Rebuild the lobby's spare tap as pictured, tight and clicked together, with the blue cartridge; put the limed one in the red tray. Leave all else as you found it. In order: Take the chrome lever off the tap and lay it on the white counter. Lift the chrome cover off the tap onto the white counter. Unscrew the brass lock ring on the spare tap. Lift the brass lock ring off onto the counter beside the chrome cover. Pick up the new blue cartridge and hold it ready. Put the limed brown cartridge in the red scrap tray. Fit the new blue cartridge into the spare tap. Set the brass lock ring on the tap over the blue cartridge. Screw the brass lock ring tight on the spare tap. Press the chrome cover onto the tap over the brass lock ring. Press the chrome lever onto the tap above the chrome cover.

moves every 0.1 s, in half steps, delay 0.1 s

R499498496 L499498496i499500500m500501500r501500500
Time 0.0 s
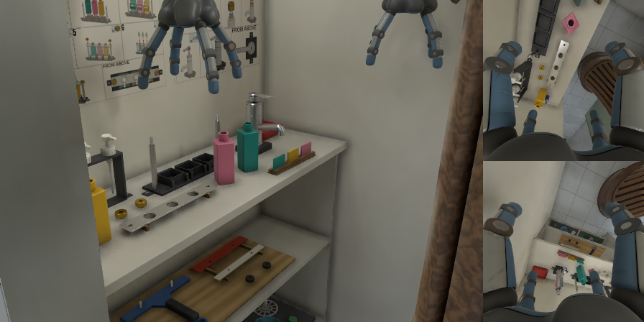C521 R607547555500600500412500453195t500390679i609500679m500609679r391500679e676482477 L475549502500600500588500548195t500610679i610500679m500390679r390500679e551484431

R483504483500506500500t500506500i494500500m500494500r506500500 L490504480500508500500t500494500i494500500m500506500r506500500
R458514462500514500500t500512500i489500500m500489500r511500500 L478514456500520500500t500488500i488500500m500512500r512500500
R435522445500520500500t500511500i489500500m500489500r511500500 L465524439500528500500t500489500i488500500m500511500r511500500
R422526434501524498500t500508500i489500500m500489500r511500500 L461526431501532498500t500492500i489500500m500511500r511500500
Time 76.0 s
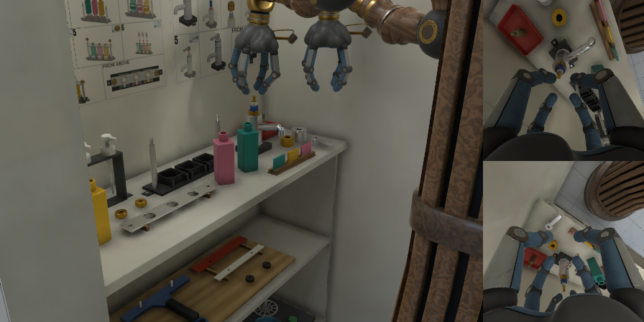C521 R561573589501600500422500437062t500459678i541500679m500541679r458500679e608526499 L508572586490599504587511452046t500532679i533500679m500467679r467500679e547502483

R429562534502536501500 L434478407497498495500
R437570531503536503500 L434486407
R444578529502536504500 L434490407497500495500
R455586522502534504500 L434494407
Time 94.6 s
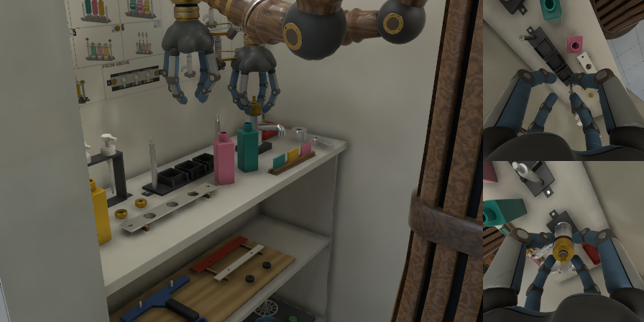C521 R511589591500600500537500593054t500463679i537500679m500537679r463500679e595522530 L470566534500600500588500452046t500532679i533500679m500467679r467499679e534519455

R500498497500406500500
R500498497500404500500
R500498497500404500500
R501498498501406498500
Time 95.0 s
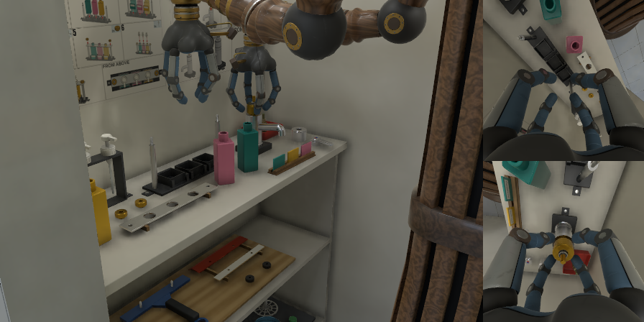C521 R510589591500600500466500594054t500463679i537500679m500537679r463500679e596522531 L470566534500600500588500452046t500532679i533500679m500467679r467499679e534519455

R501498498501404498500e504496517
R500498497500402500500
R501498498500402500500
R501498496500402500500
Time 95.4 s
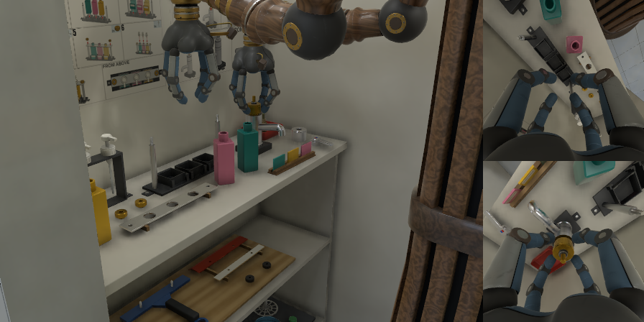C521 R510589591500600500412500547054t500463679i536500679m500537679r463500679e597522533 L470566534500600500588500452046t500532679i533500679m500467679r467499679e534519455

R501498496500402500500
R500498497500400500500
R500498497500400500500
R501498498500402500500e507494522
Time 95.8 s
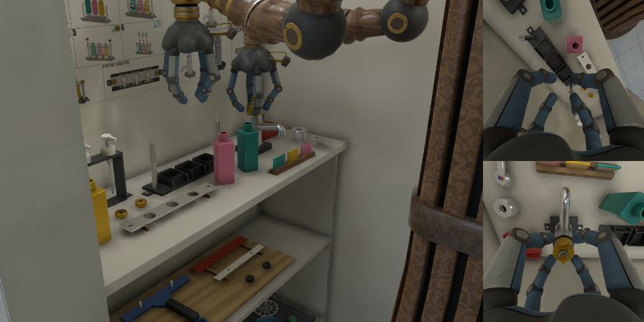C521 R510589591500600500403500474054t500463679i536500679m500537679r463500679e598522534 L470566534500600500588500452046t500532679i533500679m500467679r467499679e534519455

R501498496500402500500
R501498498500400500500
R500498497500400500500
R501498496500402500500
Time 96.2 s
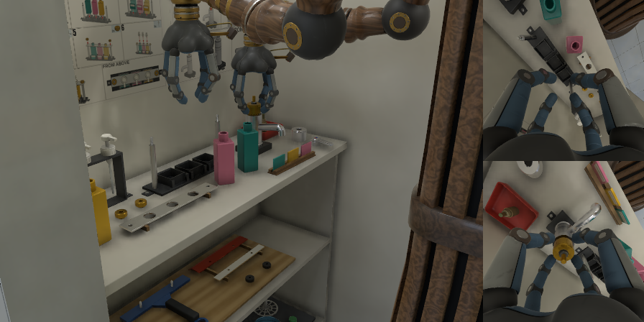C521 R510589591500600500447500415054t500463679i536500679m500537679r463500679e600521537 L470566534500600500588500452046t500532679i533500679m500467679r467499679e534519455

R503498497500402500500
R501496498502400501500e512492529
R501496498502400501500
R503498497500400500500
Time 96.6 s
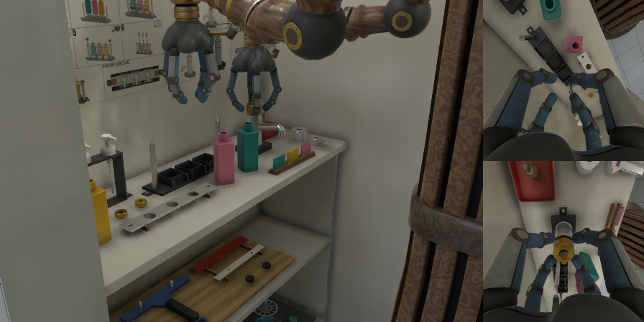C521 R510589591500600500510500401054t500463679i537500679m500537679r463500679e603520541 L470566534500600500588500452046t500532679i533500679m500467679r467499679e534519455

R500498497500410500500
R500498497500448500500
hold
hold
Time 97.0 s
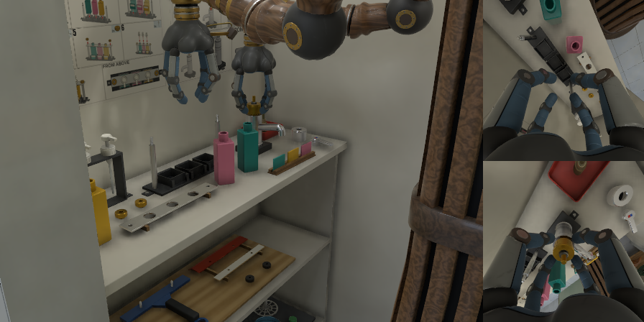C521 R511589591500600500572500431054t500463679i536500679m500537679r463500679e605519546 L470566534500600500588500452046t500532679i533500679m500467679r467499679e534519455

R501498496500504500500i499500500m500498500r501500500
R501498496500504500500t500504500i495500500m500494500r505500500
R500498497500506500500r505500500
R500498497500506500500t500504500i495500500m500494500r505500500
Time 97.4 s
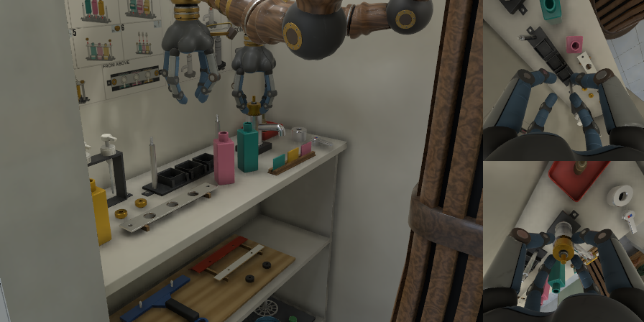C521 R511589591500600500572500430051t500464679i535500679m500535679r465500679e605519546 L470566534500600500588500452046t500532679i533500679m500467679r467499679e534519455

R500498497500506500500t500504500i495500500m500494500r505500500
R501498498500510500500t500504500i495500500m500494500r505500500
R501498498500518500500t500504500i495500500m500499499r506500500
R500498497502530501500t500504501i500501500m500499499r501500500
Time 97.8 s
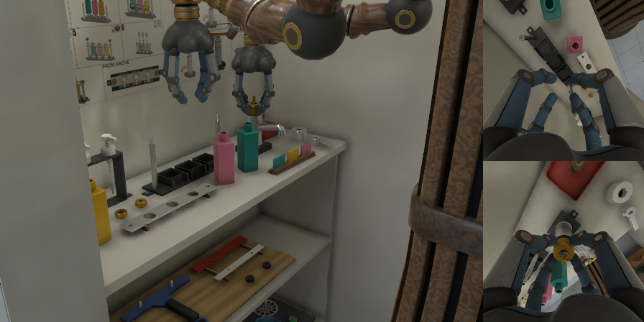C521 R511589591500600499568500426040t500470679i530500679m500530680r470500679e604519545 L470566534500600500588500452046t500532679i533500679m500467679r467499679e534519455

R500498497502548501500t500505498i490501496m500487495r511500495
R501500496500566500500t500517490i472501484m500469483r529499483
R501500496500584500500t500528481i457500470m500455469r543499470
R500498497501596498500t500530480i455501467m499453466r545500467
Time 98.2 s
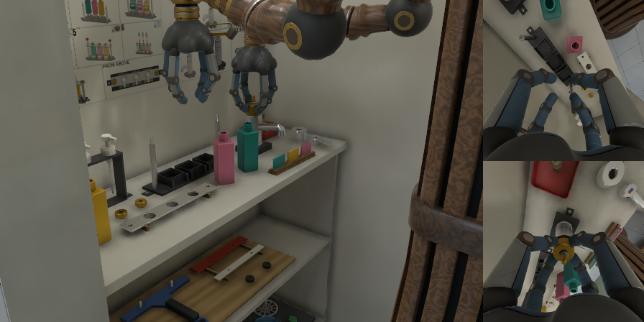C521 R511589591499600500538500408036t500472679i528499679m500528679r472500679e603520542 L470566534500600500588500452046t500532679i533500679m500467679r467499679e534519455

R500496497501600498500
R500496497500600500500
R500496497500598500500
R500496497501596498500
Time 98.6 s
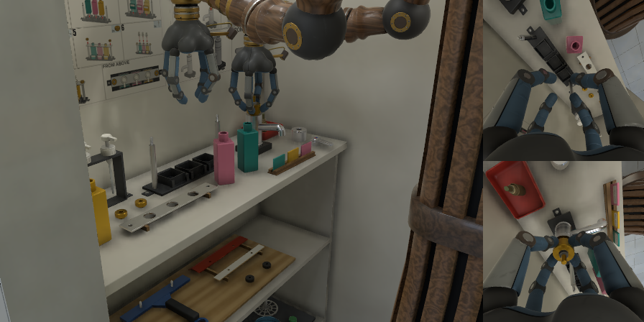C521 R511590591500600500465500406034t500473678i527499678m500527679r473500678e601521538 L470566534500600500588500452046t500532679i533500679m500467679r467499679e534519455

R500496497503596500500
R500496497502598501500
R500496497500598500500
R500496497500598500500e493498505
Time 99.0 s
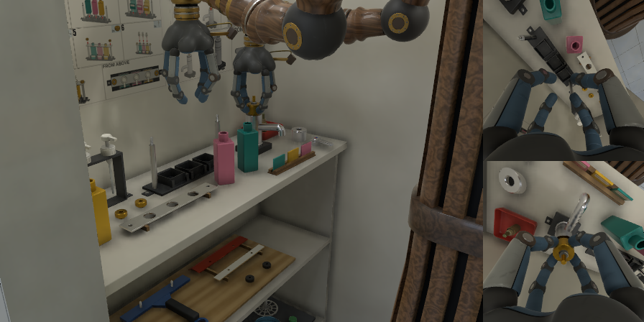C521 R511590591500600500411500454034t500473678i527499678m500527679r473500678e599522534 L470566534500600500588500452046t500532679i533500679m500467679r467499679e534519455

R500496497500598500500
R500496497500598500500
R500496497500596500500
R500496497500596500500
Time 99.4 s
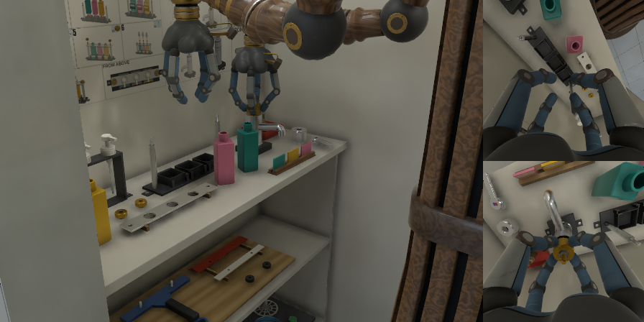C521 R511590591500600500403500526034t500473678i527499678m500527679r473500678e598522533 L470566534500600500588500452046t500532679i533500679m500467679r467499679e534519455

R500496497500598500500
R500496497500598500500
R500496497500598500500
R500496497500598500500
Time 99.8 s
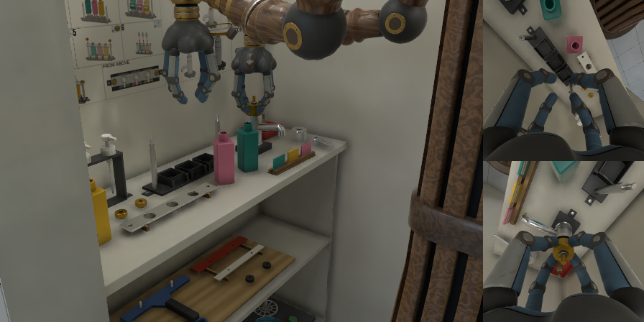C521 R511590591500600500439500579034t500473678i527499678m500527679r473500678e596522531 L470566534500600500588500452046t500532679i533500679m500467679r467499679e534519455

R500496497500596500500
R500496497500596500500
R500496497500598500500
R500496497500598500500
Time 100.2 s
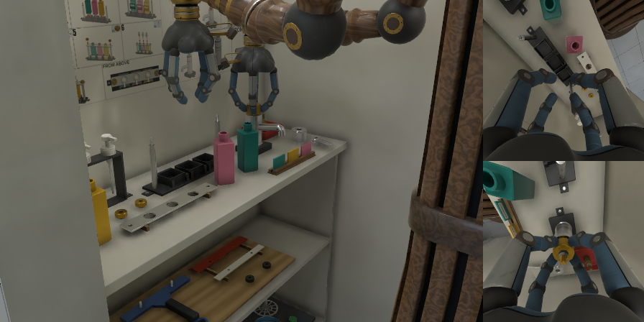C521 R511590591500600500507500600034t500473678i527499678m500527679r473500678e595522530 L470566534500600500588500452046t500532679i533500679m500467679r467499679e534519455

R500496497500598500500
R501496498502598501500e498498506
R501496498502598501500
R501496498500598500500
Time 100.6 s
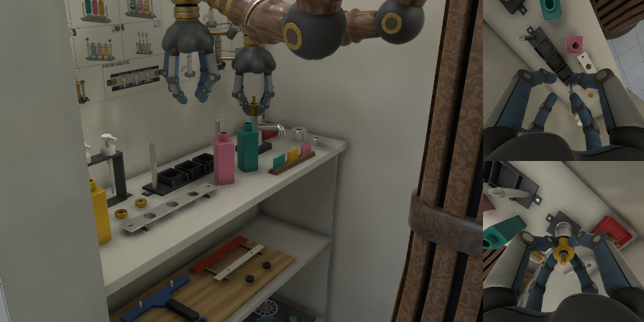C521 R511590591500600499573500568034t500473678i527500678m500527679r473500678e595522529 L470566534500600500588500452046t500532679i533500679m500467679r467499679e534519455

R500496497500594500500m500455468r544501468
R500496497502564501500
hold
R501496498500504500500
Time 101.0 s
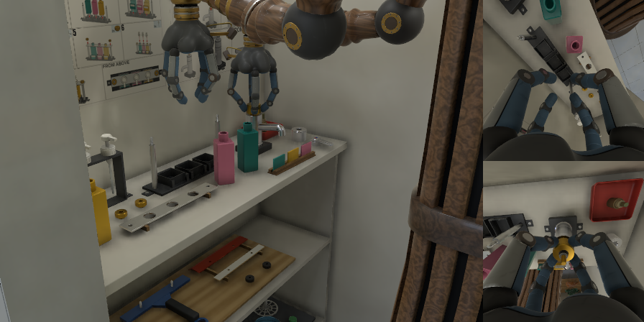C521 R511590591500600500600500502034t500473677i527500678m500527679r473500678e594522528 L470566534500600500588500452046t500532679i533500679m500467679r467499679e534519455

hold
Rt500526484i461501474m500460474r539501474
R500496497502498501500t500511494i482501491m500482491r518500491
R500496497502496501500t500499500i500500501m500499500r501500500
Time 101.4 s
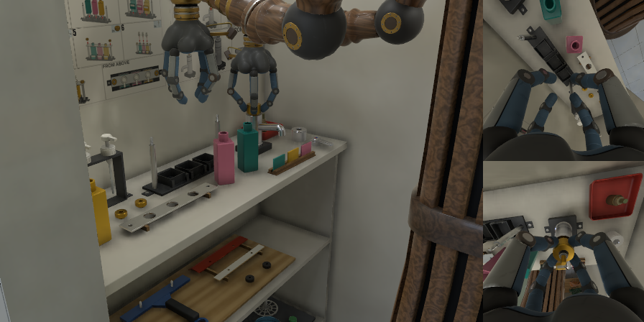C521 R511590591500600499600500500034t500473678i527500678m500527679r473500678e594522528 L470566534500600500588500452046t500532679i533500679m500467679r467499679e534519455

R501496498500494500500t500499500i501500500m500501500r499500500
R501498498500492500500t500499500i501500500m500501500r499500500
R500498497500486500500t500499499i501500499m501501499r499501499
R501498496500476500500t500496499i505500499m501504499r497501499
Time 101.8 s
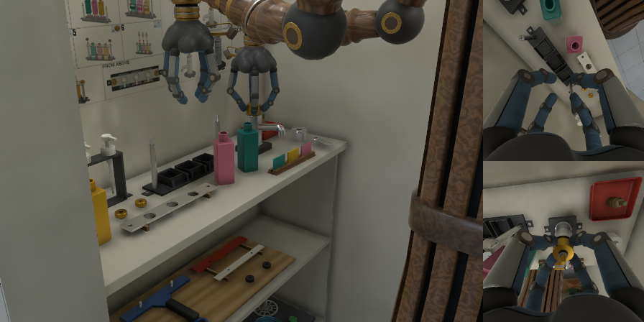C521 R511590591500600500600500504040t500470678i529500679m499530680r470499679e594522529 L470566534500600500588500452046t500532679i533500679m500467679r467499679e534519455

R501498496500460500500t500493500i508500499m501508499r493501499
R501498496500444500500t500495501i506500500m500507500
R501498498500426500500t500497501m500504500
R501498498500410500500t500499501i501500501r499500501
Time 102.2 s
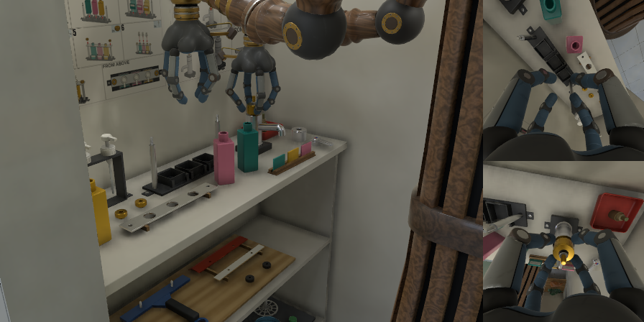C521 R511590591500600500594500533052t500464678i536500678m500536678r464500678e594522529 L470566534500600500588500452046t500532679i533500679m500467679r467499679e534519455

R500498497500404500500
R500498497500402500500
R501498498500402500500
R501498498500402500500
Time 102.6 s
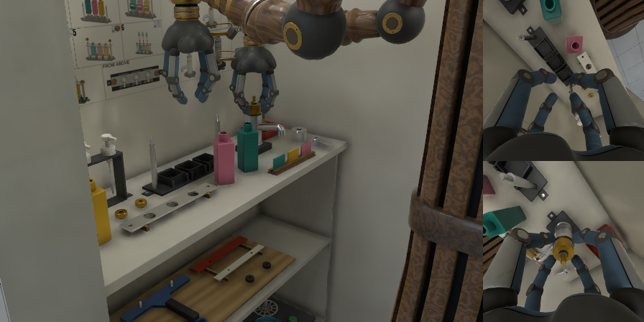C521 R510590591500600500550500586054t500463679i537500679m500537679r463500679e595522530 L470566534500600500588500452046t500532679i533500679m500467679r467499679e534519455

R500498497500402500500
R500498497500404500500e504498517
R500498497500404500500
R501498498500402500500
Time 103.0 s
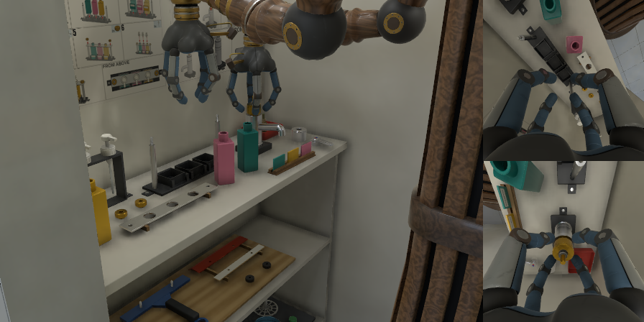C521 R510590591500600500479500598054t500463679i537500679m500537679r463500679e596522531 L470566534500600500588500452046t500532679i533500679m500467679r467499679e534519455

R500498497500402500500
R501498498500402500500
R500498497500402500500
R500498497500402500500
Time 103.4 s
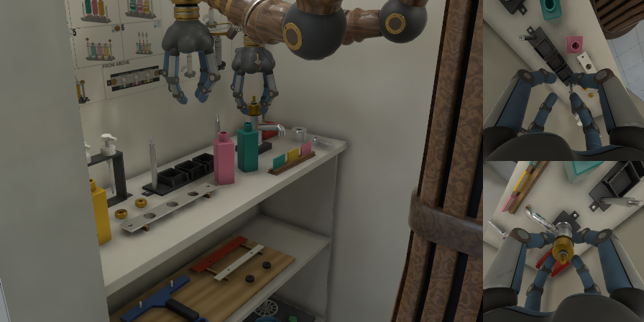C521 R510590591500600500418500557054t500463679i537500679m500537679r463500679e597522532 L470566534500600500588500452046t500532679i533500679m500467679r467499679e534519455

R501498496501402498500
R503498497501404498500e506496518
R501498496500404500500
R501498498500402500500
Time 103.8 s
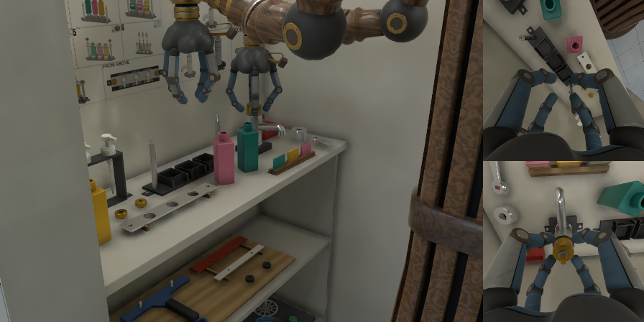C521 R510590591500600500401500487054t500463679i537500679m500537679r463500679e598522534 L470566534500600500588500452046t500532679i533500679m500467679r467499679e534519455

R500498497500402500500
R500498497500402500500
R501498498500402500500
R501496498500402500500e509494523
